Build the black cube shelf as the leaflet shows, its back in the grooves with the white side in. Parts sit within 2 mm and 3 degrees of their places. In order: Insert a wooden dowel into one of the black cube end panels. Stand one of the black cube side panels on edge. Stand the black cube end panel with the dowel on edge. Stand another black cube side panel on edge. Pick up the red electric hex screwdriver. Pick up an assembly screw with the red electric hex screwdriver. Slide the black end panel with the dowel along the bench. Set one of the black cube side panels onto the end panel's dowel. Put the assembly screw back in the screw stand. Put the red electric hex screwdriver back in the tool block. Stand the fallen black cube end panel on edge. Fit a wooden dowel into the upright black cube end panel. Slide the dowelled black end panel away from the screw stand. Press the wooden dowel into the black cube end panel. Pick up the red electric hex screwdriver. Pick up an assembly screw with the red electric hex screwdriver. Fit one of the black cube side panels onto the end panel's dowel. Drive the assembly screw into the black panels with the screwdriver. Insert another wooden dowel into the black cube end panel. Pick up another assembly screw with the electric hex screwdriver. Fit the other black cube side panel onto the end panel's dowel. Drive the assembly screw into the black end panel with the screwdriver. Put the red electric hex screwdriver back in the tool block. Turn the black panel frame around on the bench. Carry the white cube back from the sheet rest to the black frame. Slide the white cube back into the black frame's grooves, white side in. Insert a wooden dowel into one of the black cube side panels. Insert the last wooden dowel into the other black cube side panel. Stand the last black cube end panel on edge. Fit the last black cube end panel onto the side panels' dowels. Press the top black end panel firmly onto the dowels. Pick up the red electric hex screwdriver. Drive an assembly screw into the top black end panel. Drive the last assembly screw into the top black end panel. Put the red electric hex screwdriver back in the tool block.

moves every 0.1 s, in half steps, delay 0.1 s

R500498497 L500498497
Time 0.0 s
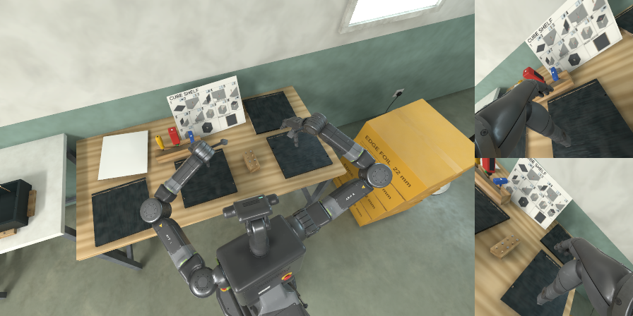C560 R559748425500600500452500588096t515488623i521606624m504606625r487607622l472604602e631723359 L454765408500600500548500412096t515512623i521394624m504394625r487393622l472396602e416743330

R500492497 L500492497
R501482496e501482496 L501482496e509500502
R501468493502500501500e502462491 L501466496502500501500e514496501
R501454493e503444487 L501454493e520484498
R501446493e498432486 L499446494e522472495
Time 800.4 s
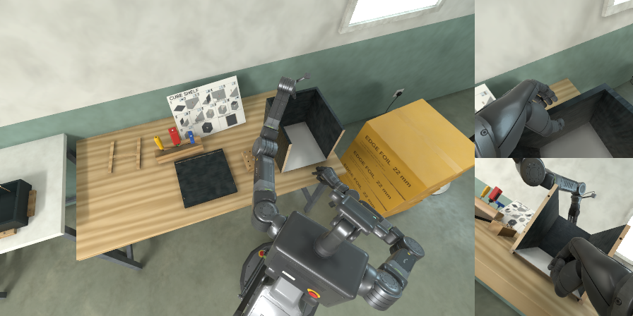C560 R599803403453567557463426557000t521544580i518548625m506543575r490540566l477539560e674782298 L570745495542590510522501402040t514481624i521426625m504426625r488426622l472424609e528745404

R501454498e487454494 L501454498e511442486
R501458498e487456494 L501458498e508444486
R501456498503500500500e488454496 L500458497e507446488
R500454497e490452497 L501454496e509442489
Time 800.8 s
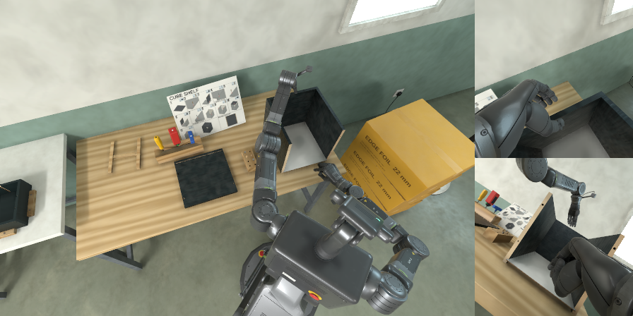C560 R599795403453567557463426557000t521544580i518548625m506543575r490540566l477539560e672772297 L570737495542590510522501402040t514481624i521426625m504426625r488426622l472424609e530733402

R500456497e488454496 L503454497e509442489
R501454498e490452497 L503454497e509440489
R501454498e491452498 L503454497e509440489
R500454497e493450499 L500454497e508440491
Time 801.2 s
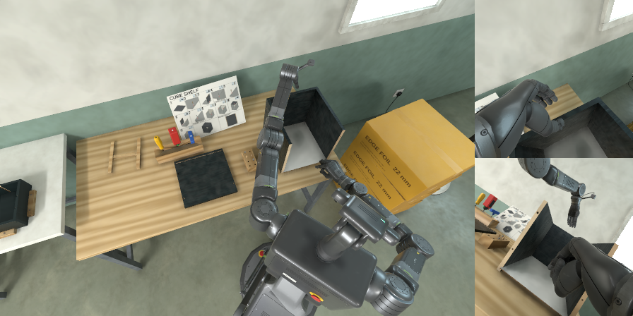C560 R599786403453567558463426556000t521544580i518548625m506543575r490540566l477539560e671763296 L571729495542590510522501402040t514481624i521426625m504426625r488426622l472424609e532722400

R501458496e491452498 L500456497e508442491
R501456496499500502500e491450498 L500454497e508440491
R500454497e491450498 L503456497e508438491
R500454497e493448499 L503454497e506438492
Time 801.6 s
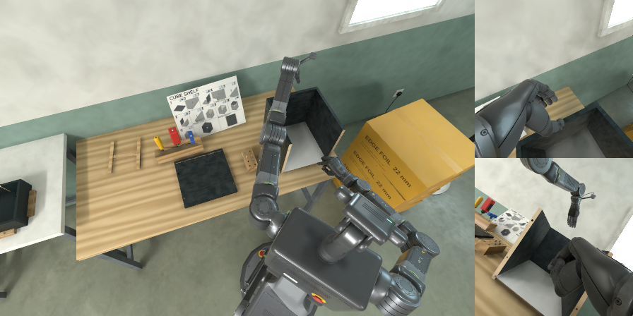C560 R599778403453567557463426556000t521544580i518548625m506543575r490540566l477539560e669753296 L571721495542590510522501402040t514481624i521426625m504426625r488426622l472424609e533711398

R501462498e491454498 L501462496e505446494
R501472498e493464499 L500472497e507460495
R500484497e494480501 L501486496
Re499492502
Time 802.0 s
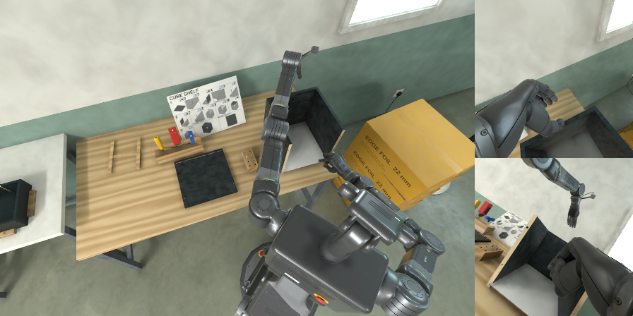C560 R599770403453567557463426556000t521544580i518548625m506543575r490540566l477539560e668744295 L571713495542590510522501402040t514481624i521426625m504426625r488426622l472424609e534701397

L501496496
hold
hold
hold
